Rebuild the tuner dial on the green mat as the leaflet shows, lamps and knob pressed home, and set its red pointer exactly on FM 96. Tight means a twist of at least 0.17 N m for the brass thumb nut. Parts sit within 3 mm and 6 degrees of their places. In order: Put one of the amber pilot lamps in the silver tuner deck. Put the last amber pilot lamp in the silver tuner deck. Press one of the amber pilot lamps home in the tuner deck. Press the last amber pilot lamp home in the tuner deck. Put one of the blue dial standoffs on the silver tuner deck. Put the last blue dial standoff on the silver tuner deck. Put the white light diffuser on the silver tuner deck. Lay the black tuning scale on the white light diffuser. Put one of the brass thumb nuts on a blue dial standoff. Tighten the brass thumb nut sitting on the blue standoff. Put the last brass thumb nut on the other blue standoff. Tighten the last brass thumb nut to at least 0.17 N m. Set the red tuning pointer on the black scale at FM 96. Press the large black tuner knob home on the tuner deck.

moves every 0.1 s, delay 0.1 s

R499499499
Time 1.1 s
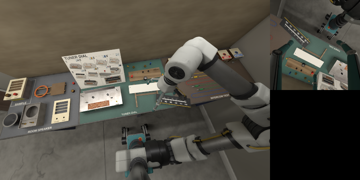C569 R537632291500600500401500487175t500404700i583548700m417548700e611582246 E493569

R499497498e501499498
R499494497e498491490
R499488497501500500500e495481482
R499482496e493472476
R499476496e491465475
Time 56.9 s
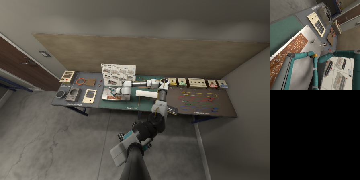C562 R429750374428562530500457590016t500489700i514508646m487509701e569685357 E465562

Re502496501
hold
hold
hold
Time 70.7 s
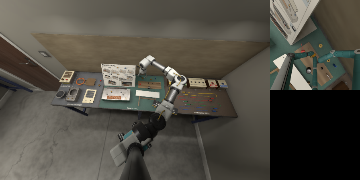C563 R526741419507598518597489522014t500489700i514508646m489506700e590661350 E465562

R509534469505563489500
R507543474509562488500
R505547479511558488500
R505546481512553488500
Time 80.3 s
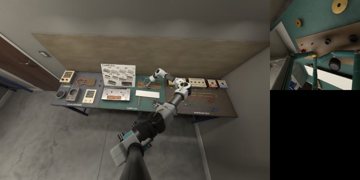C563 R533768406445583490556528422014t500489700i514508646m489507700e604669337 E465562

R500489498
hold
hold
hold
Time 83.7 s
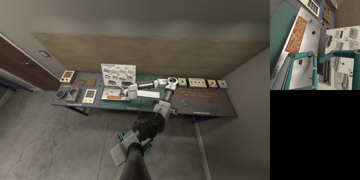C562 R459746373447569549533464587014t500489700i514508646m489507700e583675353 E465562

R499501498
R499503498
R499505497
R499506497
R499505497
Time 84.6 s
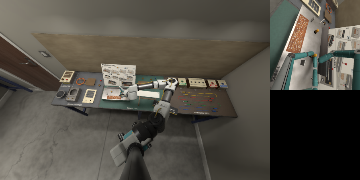C562 R459750373447570549533464587014t500489700i514508646m489507700e582677353 E465562

hold
hold
hold
hold
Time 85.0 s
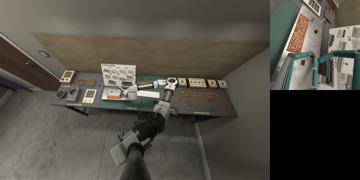C562 R459750373447570549533464587014t500489700i514508646m489507700e582677353 E465562

Rt500498499m498501499
hold
hold
Rt500498499m497502500
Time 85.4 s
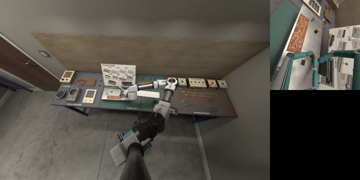C562 R459750373447570549533464587017t500487699i514508646m487508699e582677353 E465562

Rt500497500m496502501
Rt500496500
Rt500495501m496502500
Rt500496501
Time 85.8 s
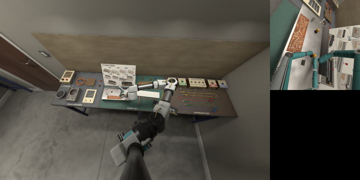C562 R459750373447570549533464587023t500482699i514508646m483510700e582677353 E465562

Rt500496501m497502500
Rt500496500m497502500
Rm498501500
Rt500497500
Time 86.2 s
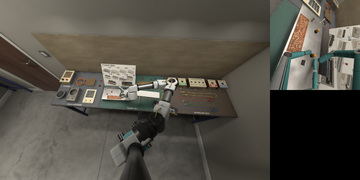C562 R459750373447570549533464587030t500477699i514508646m479512699e582677353 E465562

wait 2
R500496498
R500492498
R499486498499500499500
R498482499498500497500
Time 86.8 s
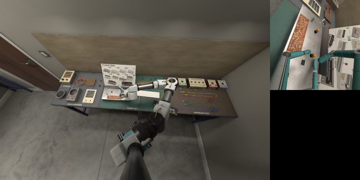C562 R459749373447570549533464587030t500476700i514508646m479512699e582676353 E465562

R496480500495499493500
R494480501492498489500
R491481502488496483500
R489482503485495479500
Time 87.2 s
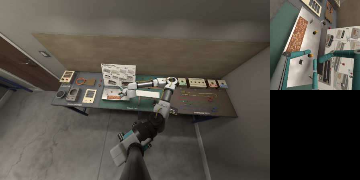C562 R458744373452576544529467590030t500476700i514508646m479512699e578673356 E465562

R486483503483494477500
R486484503482494476500e450486520
R486484503481494476500e447487518
R486484503481494477500e443486516
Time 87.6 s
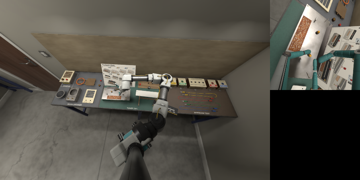C562 R456741374472592527517477596030t500476700i514508646m479512699e562669362 E465562

R487486502481494478500e447491512
R488488502483494481500e450493509
R491490501487495486500
R494493500491497490500
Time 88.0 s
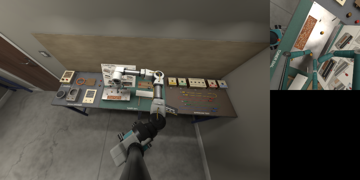C562 R454738373493600506507495600030t500476700i514508646m479512699e546667366 E465562

R497495499
hold
hold
hold
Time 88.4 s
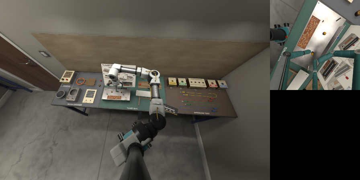C562 R454736373500600500505500600030t500476700i514508646m479512699e542666366 E465562

hold
Rt500496501i502501505m497502501
Rt500479505i513507528m482511505
Rt500454505i539522549m460523505
Rt500442500i555532545m447530500
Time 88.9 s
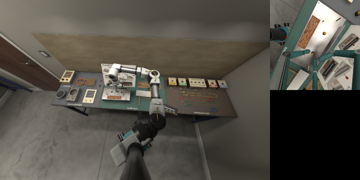C562 R454736373500600500505500600055t500462703i522513665m468519703e542666366 E465562

Rt500451495i547527524m456525495
Ri527516505
Ri514508499
Ri507504499
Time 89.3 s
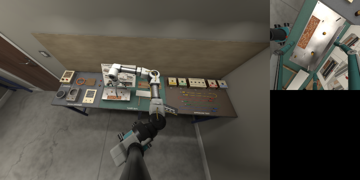C562 R454736373500600500505500600175t500404700i578545700m417548700e542666366 E465562

hold
R498499499t500505500i495497500m504498500
R495499499i495497500
R490500499i496498500
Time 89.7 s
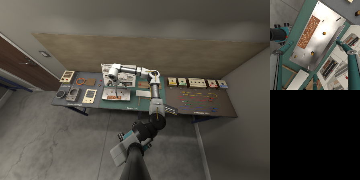C562 R453736373500600500505500600171t500408700i579545700m420546700e542666366 E465562

R485500499t500504500i496498500m503498500
R480500499i496498500m503498500
R477500499t500504500i496498500m503498500
R475500500t500503500i496498500m503498500
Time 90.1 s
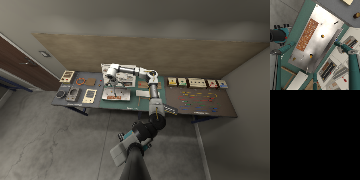C562 R448737374500600500505500600162t500412700i574543700m424544700e536666366 E465562

R475500500t500503500i496498500m503498500
R475500500t500503500i496498500m503498500
R475500499t500503499i496498499m503499499
R475500499t500503499i496498499m503499499
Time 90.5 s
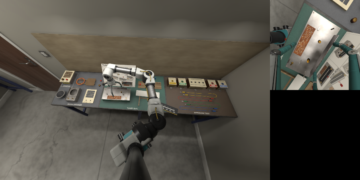C562 R440737374500600500505500600152t500416700i569540700m428541700e528667366 E465562

R475500500t500504500i496497500m503498500
R476500500t500505500i495496500m504497500
R479501499t500505500i494496500m504497500
R484503499t500505500i495497500m504498500
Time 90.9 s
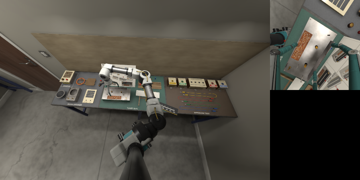C562 R433738374500600500505500600139t500422700i563536699m433538700e521667365 E465562

R490504499t500505500i494497500m504498500
R495505499t500505500i494497500m504498500
R498506499t500505500i495497500m504498500
R500506498t500505500i495497500m504498500
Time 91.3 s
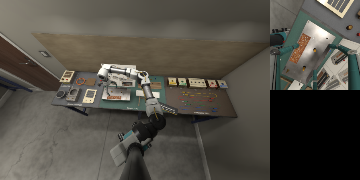C562 R430739374500600500505500600128t500428699i556533699m437536699e519667364 E465562

R500506498t500505500i495497500m504498500
R500506498t500505500i495497500m504497500
R500507499t500505500i495497500m504497500
R500507499t500505500i495497500m505497500
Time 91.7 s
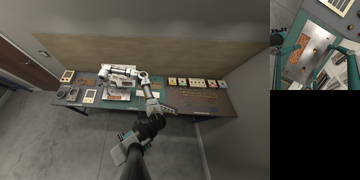C562 R430742374500600500505500600114t500435699i550529699m442533699e519669364 E465562

R500507498t500505500i495497500m505498500
R500506498t500505500i495497500m505498500
R500506498t500505500i495497500m505497500
R500505498t500505500i495497500m504497500
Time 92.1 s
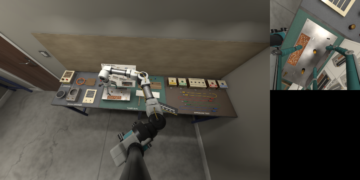C562 R430744374500600500505500600100t500441699i544525699m448530699e519670364 E465562

R500504499t500505500i496498500m504497500
Rt500505500i496498500m505497500
Rt500505500i496498500m505498500
Rt500505500i496498500m505498500
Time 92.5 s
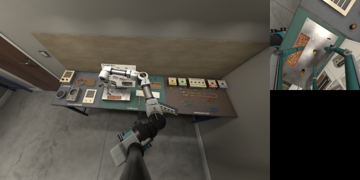C562 R430746375500600500505500600088t500448699i539522699m454527699e519670364 E465562

R499499498t500505500i496498500m505498500
Rt500505500i496498500m504497500
Rt500505500i496498500m504497500
Rt500505500i496498500m504497500
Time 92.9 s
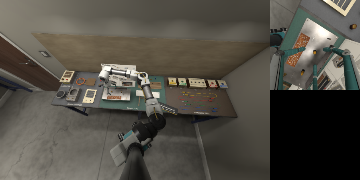C562 R430746374500600500505500600076t500454699i534520699m459524699e519670364 E465562

Rt500505500i496498500m504498500
Rt500505500i496498500m504498500
Rt500505500i496498500m504498500
Rt500505500i497497500m504497500
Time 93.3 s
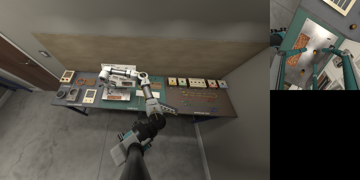C562 R430746374500600500505500600065t500461699i529518699m464521699e519670364 E465562

Rt500505500i496497500m504497500
Rt500505500m504498500
Rt500505500i496498500m504498500
Rt500505500i496498500m504498500
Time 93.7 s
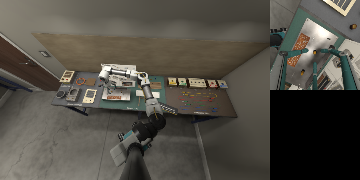C562 R430746374500600500505500600053t500467700i525515699m468518699e519670364 E465562

Rt500505500m504498500
Rt500505500i496498500m504498500
Rt500505500i496498500m504498500
Rt500505500m504497500
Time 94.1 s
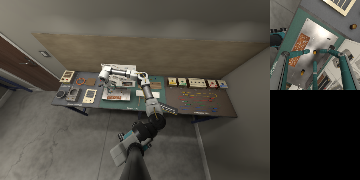C562 R430746374500600500505500600042t500474700i521512699m473516700e519670364 E465562

Rt500505500i497498500m504497500
Rt500505500i497498500m504497500
Rt500505500i497498500m504498500
Rt500505500i497498500m504498500
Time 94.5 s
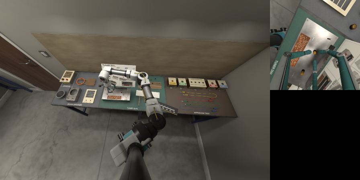C562 R430746374500600500505500600032t500479699i517510699m477513699e519670364 E465562

Rt500505500i497498500m504498500
Rt500505500i497498500m504498500
Rt500505500i497498500m504498500
Rt500505500i497498500m504498500
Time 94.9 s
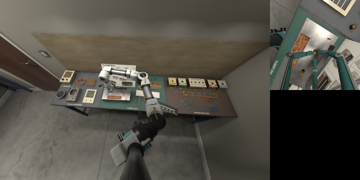C562 R430746374500600500505500600020t500487699i513507699m483510699e519670364 E465562

Rt500505500i497498500m504498500
Rt500505500i497498500m504498500
Rt500505500i497498500m504498500
Rt500505500i497498500m504498500
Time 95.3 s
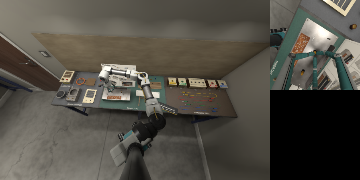C562 R430746374500600500505500600009t500493699i510505699m488507699e519670364 E465562

Rt500505500i497498500m504498500
Rt500503500i497498500m504497500
Ri496498500m504497500
Ri496498500m504497500
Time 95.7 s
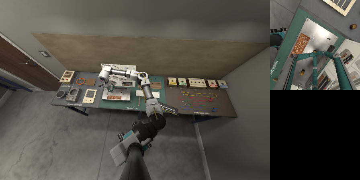C562 R430746374500600500505500600001t500496700i507504700m493504700e519670364 E465562

Ri495497500m505497500
Rm505497500
Rt500505498i494496497m506497497
Rt500506498i493496497m507496497
hold
R500499499t500506498
R501502498
R501505498
R501508498
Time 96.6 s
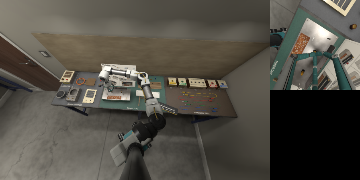C562 R430746374500600500505500600000t500496700i505504700m494504700e519671364 E465562

R500510498
R500511498
R500513499t500516493i480488490m520488490
R501515500t500514495i484489492m516490492
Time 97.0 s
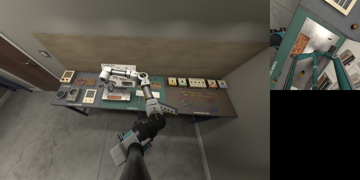C562 R430748375499600500505500600000t500498699i505505700m495505700e518672365 E465562

R501515500t500508498i491493496m509493496
R501511500
R501505501
R501501501
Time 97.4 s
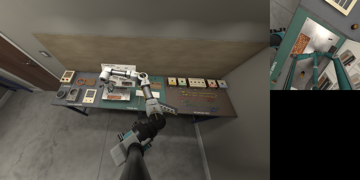C562 R429748375499600500505500600000t500498699i505505700m495505700e518672365 E465562

R501497500
hold
Rt500507497
Rt500508497i489492495m511493495
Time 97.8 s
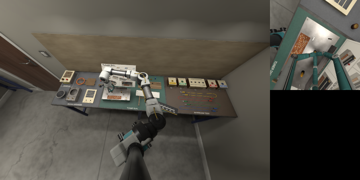C562 R430748375500600500505500600000t500497700i505504700m495504700e519671364 E465562

Rt500509497i490493496m509494496
hold
Rm510493496
Rt500508497i491493496m509494496
R500498499t500501498i497497497m503497497
Rt500491500i505502499m495502499
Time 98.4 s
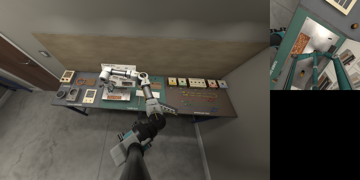C562 R431748374500600500505500600000t500497699i505504700m494504700e519671364 E465562

Rt500485500i510505500m490505500
Rm491505501
hold
hold
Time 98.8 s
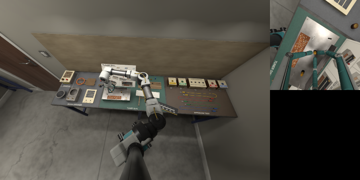C562 R431747374500600500505500600023t500482699i515509700m485509700e519671364 E465562

Ri501500500
R499499498
R499500498
R499502498
R500505498
R500507499
R500508499
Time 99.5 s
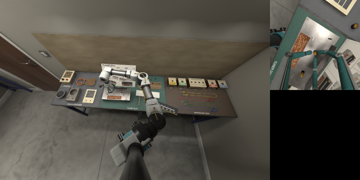C562 R430748374500600500505500600023t500482699i515509700m485509700e519672364 E465562

R500506499
hold
R500501498
hold
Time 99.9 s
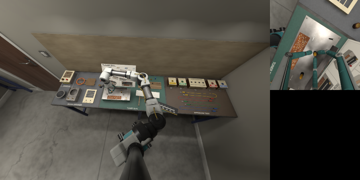C562 R430751374500600500505500600023t500482699i515509700m485509700e519673364 E465562

hold
hold
Rt500504500i496497500m503498500
Rt500505500i495497500m504497500
Rt500505500i495497500m504497500
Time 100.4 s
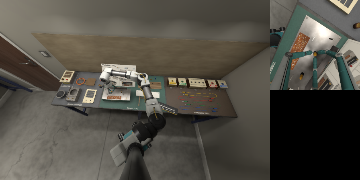C562 R431751374500600500505500600019t500484699i514508700m486508700e519673364 E465562

Rt500505500i495497500m505497500
Rt500505500i495497500m505498500
Rt500505500i499499499m505498500
Rt500503498i495497497m504498498
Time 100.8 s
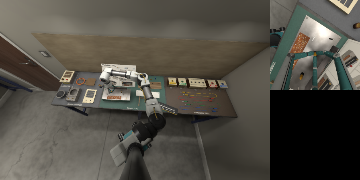C562 R430751374500600500505500600010t500489700i510506700m491505700e519673364 E465562

Rt500504498i492496497m506497497
hold
R500497499i493496498m505497498
R500496499
R500495499
R500494498
hold
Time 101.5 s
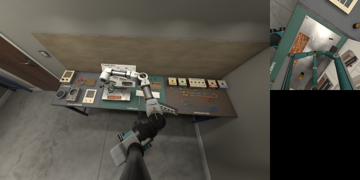C563 R431750374500600500505500600009t500489699i509505700m491505700e519673364 E465562

hold
hold
Ri496496498
Ri496496498
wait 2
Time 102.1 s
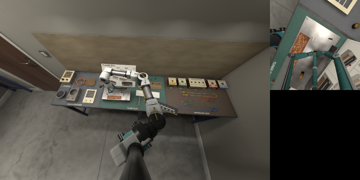C562 R431749374500600500505500600007t500490699i509505700m492504699e519672364 E465562

hold
Rm503499499
Rt500501500i498499500m501500500
Rt500499500i501500500m499500500
Ri501500500
Rt500498500i502501500m498501500
Rt500497500i502501500m498501500
Rt500496500i504502500m496502500
Rt500494500i507504499m494504500
Rt500495500
